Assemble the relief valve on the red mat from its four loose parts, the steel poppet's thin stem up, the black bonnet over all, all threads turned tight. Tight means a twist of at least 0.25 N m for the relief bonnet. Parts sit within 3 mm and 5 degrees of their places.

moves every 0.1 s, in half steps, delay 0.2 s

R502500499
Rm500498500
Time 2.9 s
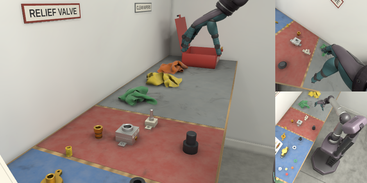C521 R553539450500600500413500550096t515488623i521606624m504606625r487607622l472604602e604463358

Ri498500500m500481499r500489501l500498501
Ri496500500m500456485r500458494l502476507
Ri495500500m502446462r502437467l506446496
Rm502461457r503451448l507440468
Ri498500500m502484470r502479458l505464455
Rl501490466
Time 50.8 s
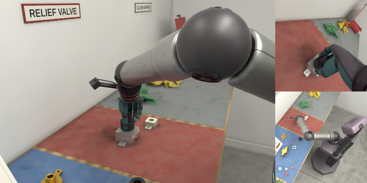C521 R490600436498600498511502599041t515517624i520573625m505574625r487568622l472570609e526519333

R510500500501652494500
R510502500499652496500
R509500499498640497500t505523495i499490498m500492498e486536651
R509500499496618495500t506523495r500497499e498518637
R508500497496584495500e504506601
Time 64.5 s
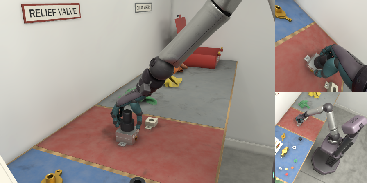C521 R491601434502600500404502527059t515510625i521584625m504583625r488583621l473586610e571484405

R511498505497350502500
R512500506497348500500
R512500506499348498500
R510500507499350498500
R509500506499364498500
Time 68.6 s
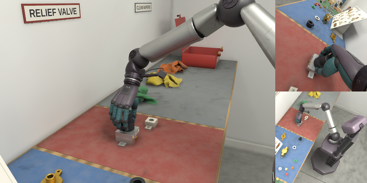C521 R492601435501600500455501411042t516519624i521574625m504576625r488569621l472571610e568506425

R497498500501652502500t500522495i499489498
R497498502501646502500t500523495m500493498
R498498504503628500500
R500498503503608500500
R501500504503594500500
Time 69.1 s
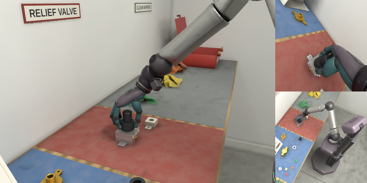C521 R491601434500600499400501501041t515518624i521573625m504576625r488569621l472571610e576488413

R501500504503584500500
R501500504502578499500
R501500504502572499500e390510338
R501500504502568499500
R502500506502570499500
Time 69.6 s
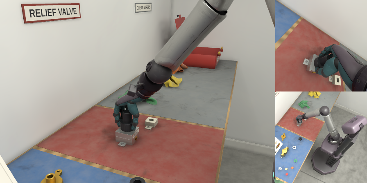C521 R490601434500600499420501560041t515519624i521574625m504576625r488569621l472571610e560481389

R502500506502576499500e388586307
R502498506502584499500e392618306
R502498506503592498500
R503498508503608498500
R503496508503626498500
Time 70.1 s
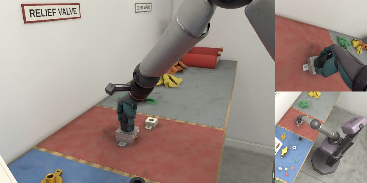C521 R490601435499600498460502592041t516519624i521574625m504576625r488569621l472571610e539492355

R503496508502640496500
R505498506502648496500
R506498505501652494500
R511498505501654494500
R512498503501654494500
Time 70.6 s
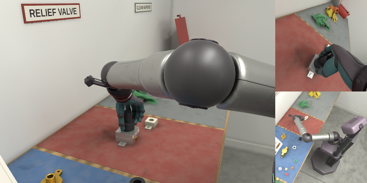C521 R490601436498600499545502589041t514518624i521573625m503576625r488569621l472571610e523526334

R511498502499652496500e477546657
R511498502498634494500e490536650
R510498500496610495500t504522495r500498500
R509498499496572495500
R507498500496540498500
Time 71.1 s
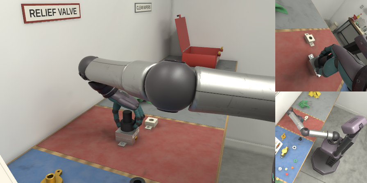C521 R491601437499600501599501510041t513519624i521574625m503577625r488570621l472571610e517539358

R506498498t504521495m501491498r500497499
hold
hold
hold
hold
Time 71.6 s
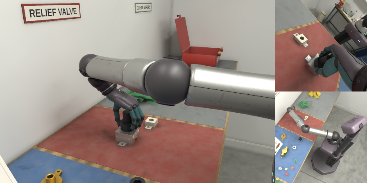C521 R491601437500600500599500486041t515519624i521574625m504576625r488568621l472571610e517540368

hold
R506496501
hold
R507496503
hold
Rt501522495r500500501
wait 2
R504496502500498500500t500513498i500494499m500496499
R504496502500494500500t500501500i500499500m500499500
R504496502500474500500t500498500i500502500m500502500r500502499l500502500
R503498500500448500500t500497500i500504500m500504500r500504499l500505500
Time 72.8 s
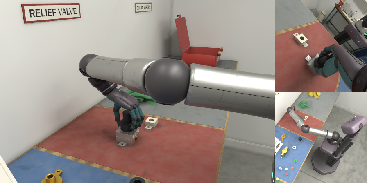C521 R491601437500600500599500486042t515518625i521574625m504576625r488568622l472571610e517540368

R500498500500412500500t500492500i500509500m500509500r500511500l500514500
R499500498500382500500m500506500r500514500e504488372
R498498497502362499500t500496500
R498498497503352500500
R499496496503348500500t500501500r500502500e537444370
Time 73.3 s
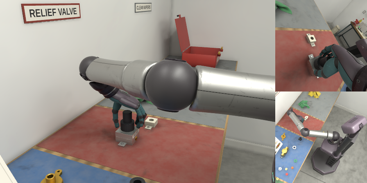C521 R491601437499600499594501534059t515509625i521582625m504583625r488581621l472585610e517538356

R502496496504348499500
R504496495504350499500
R504498495504354499500
R505500494504368499500
R506500495503382500500
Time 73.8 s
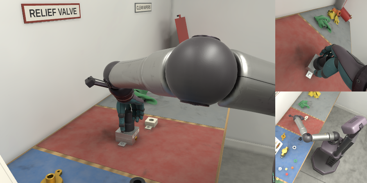C521 R490601436499600498520502598059t515510625i521583625m504583625r488584621l472585610e524525334

R504500495504394502500
R502494496502406503500
R499490496504418505500
R498488494502426503500
R498488497502430503500
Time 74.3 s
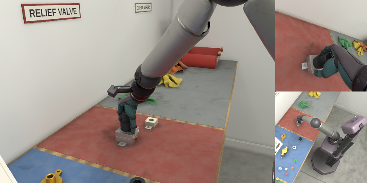C521 R492603436502600498451502587058t515510625i521583625m504583625r488584621l472586610e540491358

R499488498502430503500e613478663
R501488502500426503500e610498655
R501490502500420503500e601514639
R501492502498416504500e589526623
R503494500498402504500
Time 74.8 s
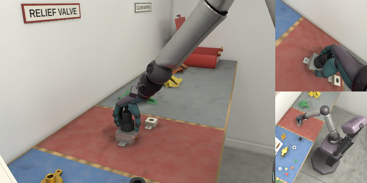C521 R491602435502600500412501548059t515510625i521583625m504583625r488584621l472586610e561481391

R504496499498382504500
R507496503497364502500
R510498503497354502500
R511500505498350501500e478590575
R512502503497348500500
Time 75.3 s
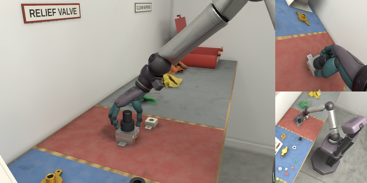C521 R491601434500600501403501475059t515510625i521583625m504583625r488584621l472586610e575489413

R511502505499348498500
R511502505498350497500
R509502506498364497500
R508502504498384497500
R507502503499420496500
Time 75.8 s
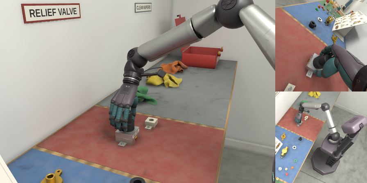C521 R492601436498600501471500404059t515510625i521583625m504583625r488584621l472586610e568507425

R506502498499454496500
hold
hold
hold
hold
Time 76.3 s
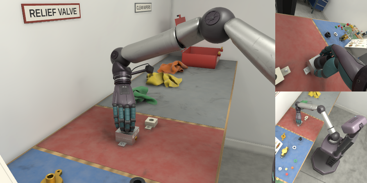C521 R493601436500600500515500401059t515510625i521583625m504583625r488584621l472585610e557517424

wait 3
R502500499
hold
R499500498
hold
hold
R502498499
hold
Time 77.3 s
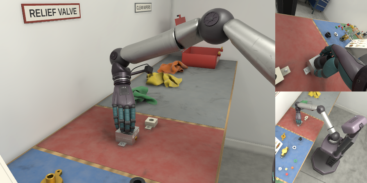C521 R492601436500600500516500401059t515510625i521583625m504583625r488584621l472585610e556518424

Rt500504500i500495500m500495500r500495500l500497500
hold
Rt500504500i500495500m500495500r500495500l500497499
Rt500504500i500495500m500495500r500495500l500497499
Rt500504500i500495500m500495500r500495500l500496500
Rt500504500i500495500m500500499r500495500l500494500
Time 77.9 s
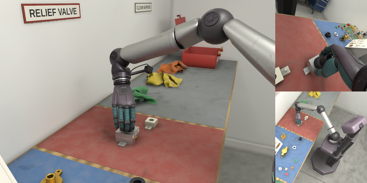C521 R492601436500600500516500401049t515514625i521578625m504578626r488578621l472581609e556518424

Rt500504500i500501500r500495500l500494500
Rt500510498i500495499m500496499r500496500l500494500
Rt501525494i500486497m500490498
Rt503538487i499477494m501486497
R502498499500508500500t504539486i499476494m501486497
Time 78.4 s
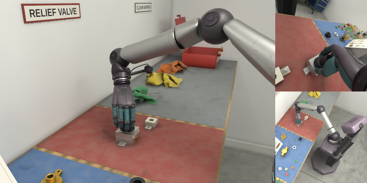C521 R492601436500600500516500401043t515519624i521576625m504578625r488571621l472573609e556518424

R503498498500530500500t503539485i499475493m501484496r500498500l500498500
R502498496501560502500t503538486
R501498494501594502500t502530491i499480495m501486497
R498498494501622502500t502527492i499482496m501487497r500497499
R498498494500640500500r500497499
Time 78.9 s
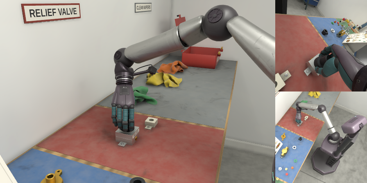C521 R492601436500600500497500400040t516521624i522574625m504577625r488569621l472570609e559515425

R498498497498648501500t501528492e574404469
R496498498498650501500
R497500500501650502500t501533489i498481495r500499500
R496500501503650500500t501537487i498480495m500487497r500498500
R497500502503646500500t502541484i499478493m500486496
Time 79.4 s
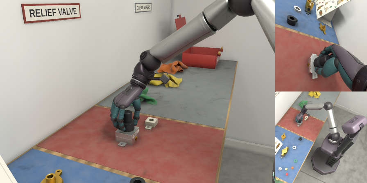C521 R492601434500600499417500444041t517519624i522573625m504575625r488567621l472570609e574498422

R498500504503628500500t502542484i499477493
R499500506501610502500
R499500506503596500500m501486496
R501500504502586499500
R501500504502576499500
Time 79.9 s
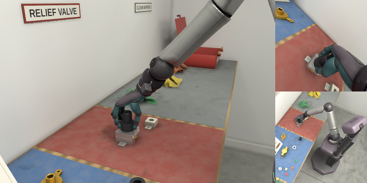C521 R491601434500600499405501530040t516519624i522573625m503575625r487567621l472570609e571484405

R502500506502570499500e393510341
R502500506502568499500
R502502506502568499500e387556320
R502502506502574499500e385588307
R503500508503580498500
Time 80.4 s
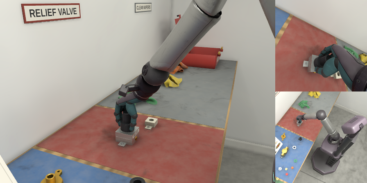C521 R490602434500600498433501574040t517520624i522573625m504576625r487567621l472570609e552482377

R503500508503586498500t500540484
R502498506502602496500e407690333
R502498506502618496500
R503498508502634496500m501487497r501501500
R505498506504644495500
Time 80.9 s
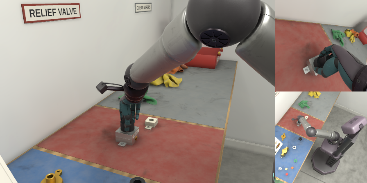C521 R490602435499600498486502599040t517519624i522573625m504575625r487566621l472570609e531505341

R506498505504648495500t501542484i499479494r501499500
R509498506501650494500
R510498503501640494500t505542484r500496499e465568622
R511498502498628494500
R512498499498612494500t510542485i498481494
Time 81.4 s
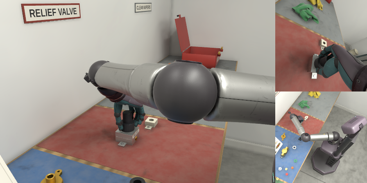C521 R490601437497600500574502567040t510519624i522571625m504576625r488569622l472570609e520534339

R512498496498598497500t513542485
R511498495498584497500t516542485i497483495m499485496
R510498493496572498500t518542485
R509498491496552498500
hold
